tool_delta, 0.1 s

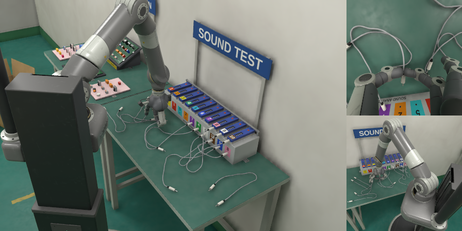R -60 1068 1493, -1 100 3, -36 -3 93, 0, tips 0 -14 158, 30 100 173, 0 9 160, -30 101 173. Base. Camera 1912, 1 57 82, 100 -1 0

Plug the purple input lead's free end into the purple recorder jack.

R498496490t500502499i500500500m500495497r500500500 B500500500
